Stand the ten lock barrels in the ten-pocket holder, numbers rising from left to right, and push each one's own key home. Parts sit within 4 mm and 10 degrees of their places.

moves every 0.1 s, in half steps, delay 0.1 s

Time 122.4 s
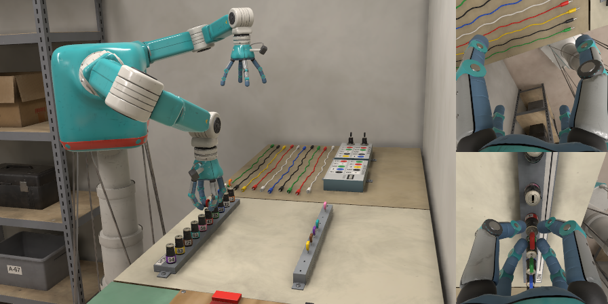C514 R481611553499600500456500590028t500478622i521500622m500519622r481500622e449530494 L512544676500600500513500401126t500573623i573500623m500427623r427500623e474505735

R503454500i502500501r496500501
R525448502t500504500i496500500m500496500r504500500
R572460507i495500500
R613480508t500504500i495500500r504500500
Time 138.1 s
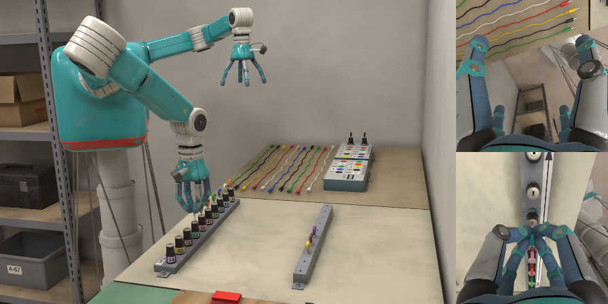C514 R474606531500600500457500590006t500490622i510500622m500510622r490500622e433507491 L512544676500600500513500401126t500573623i573500623m500427623r427500623e474505735

Ri490499495m500490494r509499495
R497502500
R497510500i490499494r509499495
R500518500t500508496i489499494m500489494r509499495
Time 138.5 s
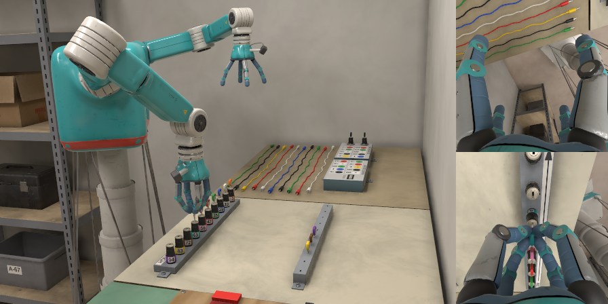C514 R474606531500600500457500590006t500490622i510500622m500510621r490500621e433507491 L512544676500600500513500401126t500573623i573500623m500427623r427500623e474505735

R500520500i489499494r510499495
R497522500i489499494r510499495
R497524500t500508495i489499494r510499495
R500522500i490499494r509499495
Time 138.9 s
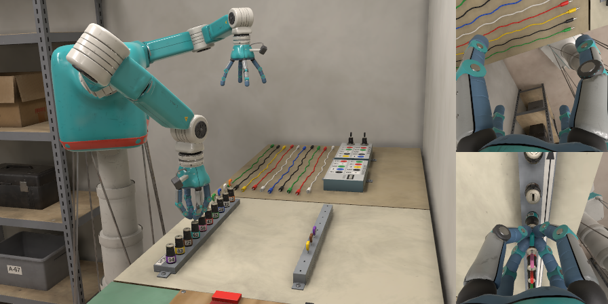C514 R474610531500600500457500590006t500491622i510500621m500510621r490500621e434510490 L512544676500600500513500401126t500573623i573500623m500427623r427500623e474505735

R499522498i488500494m500488494r511500494
R499522498t500510495i485500492m500485492r514500492
Rt500513492i481500488m500481488r518500489
Rt500514492i480500487m500480487r519500488
R499518498t500511494i484500491m500485491r515500492
R499512498t500503499i495500498m500495498r505500498
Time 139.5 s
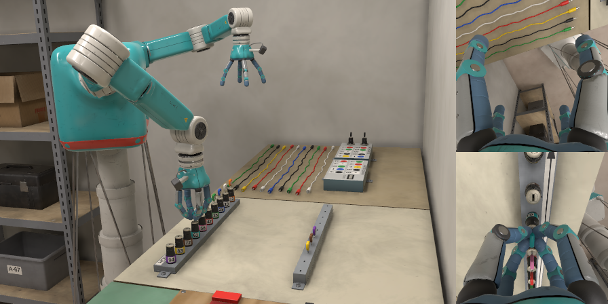C514 R474611531501600500457500590004t500491621i509500620m500509620r491500620e435511490 L512544676500600500513500401126t500573623i573500623m500427623r427500623e474505735

R499506498t500499500i501500500m500501500r499500500
R499504498t500498500i502500500m500502500r498500500
R500502500t500497500i503500500m500503500r497500500
R500500500t500496500i504500500m500504500r496500500
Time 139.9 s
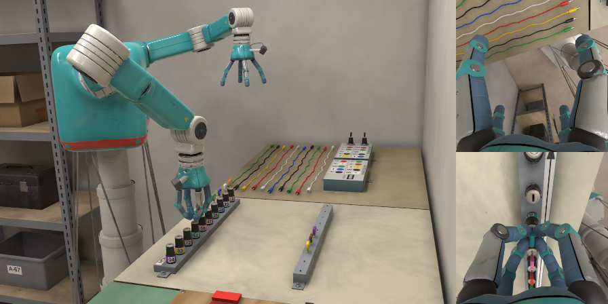C514 R474610531500600500457500590009t500489621i512500621m500511620r489500620e435511490 L512544676500600500513500401126t500573623i573500623m500427623r427500623e474505735

R500498500t500487501i512500502m500512502r487500502
R497490500t500487501i513500502m500515502r485500502
R497482500t500492501i509500502m500510502r491500502
R502466499m500504501
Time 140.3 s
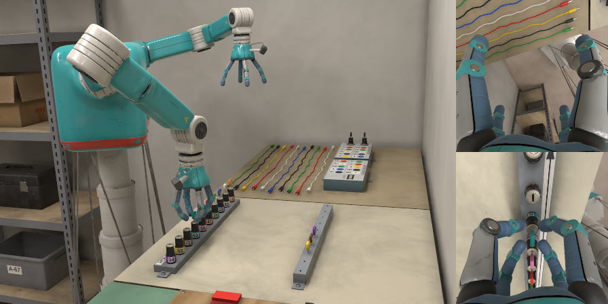C514 R474610531500600500457500590033t500477622i523500622m500523622r477500622e434510490 L512544676500600500513500401126t500573623i573500623m500427623r427500623e474505735

R510454496t500503501i497500501m500497501r502500501
R547458484t500504501r503500501
R587474469t500505500i495500500m500495500r504500500
R612494461t500502500i498500500m500498500
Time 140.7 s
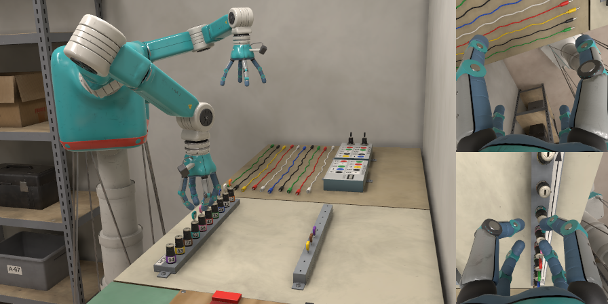C514 R480602529500600500457500590030t500479623i522500624m500522623r477500623e433506491 L512544676500600500513500401126t500573623i573500623m500427623r427500623e474505735

R618506459t500506498i492500497m500492497r508500497
R619510458499498498500t500501500i498500500m500498500r503500500
R619510458t500504499i494500498m500495498r504500499
R619512458t500498501i502500501m500502501r499500501e575560528
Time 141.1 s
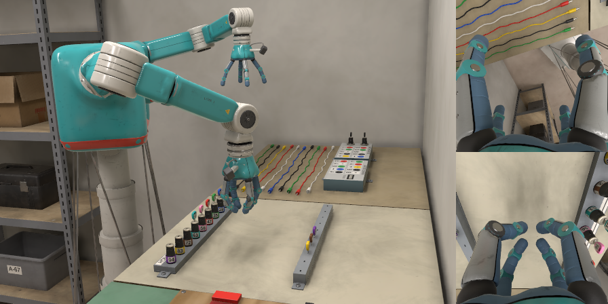C514 R506603520500600500456500590021t500483623i517500622m500517622r482500622e444518492 L512544676500600500513500401126t500573623i573500623m500427623r427500623e474505735

R619512458
R615510459
R608510460m500501501
R583516468
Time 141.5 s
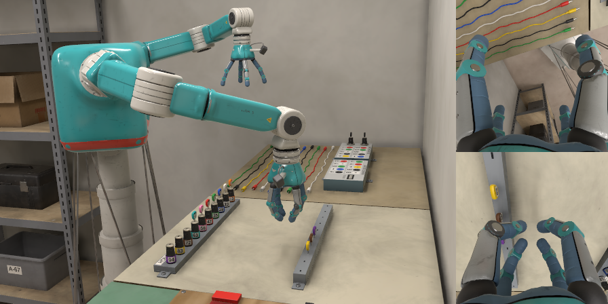C514 R531606512499600501456499590024t500481623i518500623m500519623r482500623e460531499 L512544676500600500513500401126t500573623i573500623m500427623r427500623e474505735

R553522478
R524516488
R506504495
hold
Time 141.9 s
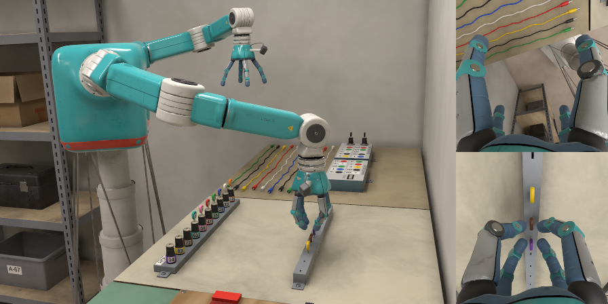C514 R541610509499600501456499590024t500481623i518500623m500519623r482500623e471538509 L512544676500600500513500401126t500573623i573500623m500427623r427500623e474505735

hold
hold
R499498498
R499504498
R497518500
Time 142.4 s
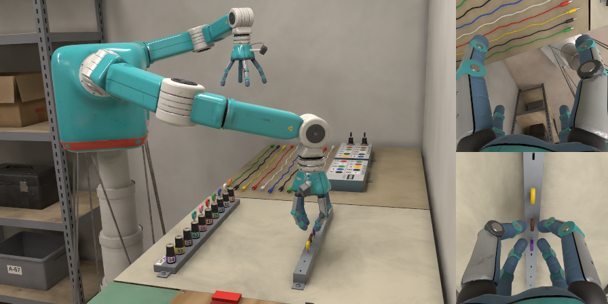C514 R541610508500600500456500590024t500481623i518500623m500519623r482500623e471538509 L512544676500600500513500401126t500573623i573500623m500427623r427500623e474505735

R497528500t500506500i495500500m500494500r504500501
R497532500
R500526500t500506500i495500500m500494500r505500500
Rt500503499i497500499m500496498r504500498
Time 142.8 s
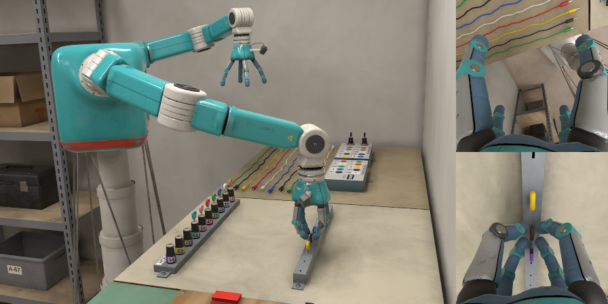C514 R541617508499600500456499590015t500486623i515500623m500515624r485500624e471541510 L512544676500600500513500401126t500573623i573500623m500427623r427500623e474505735

Rt500509496i488500494m500487494r513500494
R497498500t500502499i498500499m500497499r502500499
Rt500505498i493500497m500493497r507500497
R498486501t500509495i488500493m500487492r512500493
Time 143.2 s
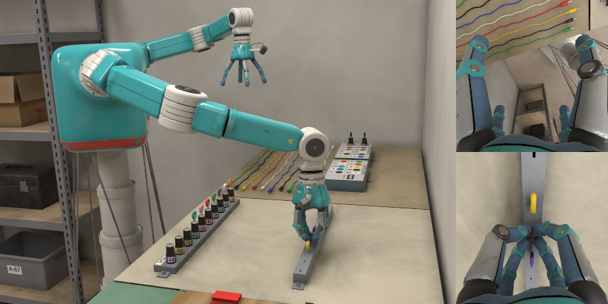C514 R541618508500600500456500590008t500489623i512500622m500511623r488500622e472542511 L512544676500600500513500401126t500573623i573500623m500427623r427500623e474505735

R498460501t500510494i486500492m500485491r514500492
R486434502t500509495i488500494m500487493r512500494
R458412507e454438450
R424416513i488500494r512500494e429428437
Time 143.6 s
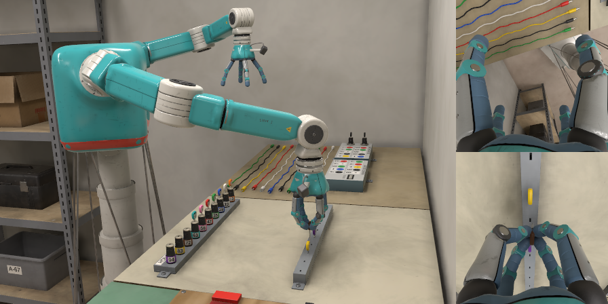C514 R539608509500600500456500590006t500491622i510500622m500510622r490500622e470538508 L512544676500600500513500401126t500573623i573500623m500427623r427500623e474505735

R389448519i489500494e414432437
R368480524t500507496m500488494r511500494
R361492525i490500495m500489494r510500495
R359498524i491500495m500490494r509500495
